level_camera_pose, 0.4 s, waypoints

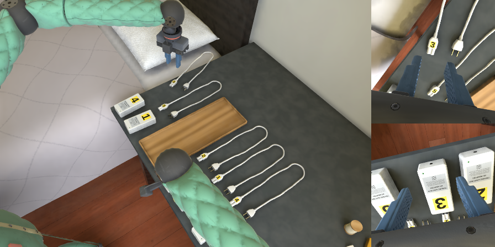R -11 778 284, 7 100 5, -56 0 83, 65. L -47 740 804, 0 100 0, 86 0 -51, 34. Camera 859, 0 82 57, 100 0 0
R497695321507600505444500583065 L488685451500600500586500449034

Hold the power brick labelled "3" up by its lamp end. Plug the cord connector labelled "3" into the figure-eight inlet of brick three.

R497694321507600505444500583065 L488700451495600493584500445034
